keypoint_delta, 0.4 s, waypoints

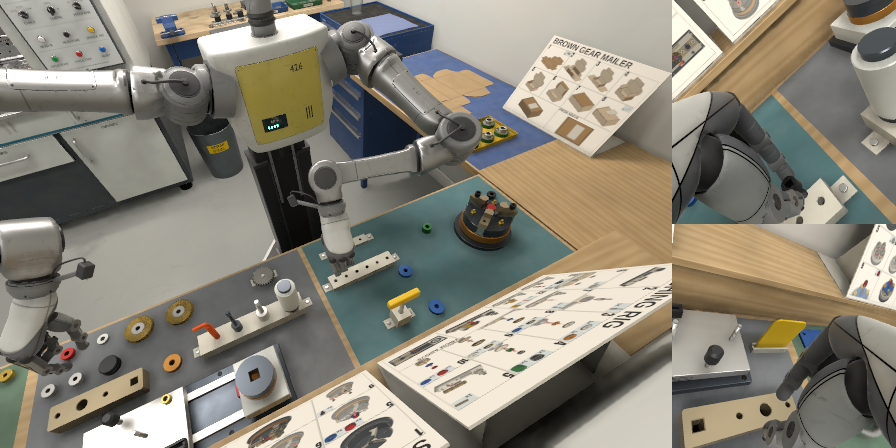R -531 563 194, 1 100 0, -28 0 -96, 10, tips 16 33 135, 17 71 136, 7 47 81, -11 43 71. L -39 651 426, 0 100 0, -25 0 97, 2, tips 16 -37 134, 17 -64 135, 7 -48 70, -11 -45 62. Camera 732, -5 75 66, 100 6 0

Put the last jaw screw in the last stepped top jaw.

R500500500502499505499499496t500500500i500500500m500500500r500500500 L571463521497499495503499507t501488497i502511496m500499498r500499499
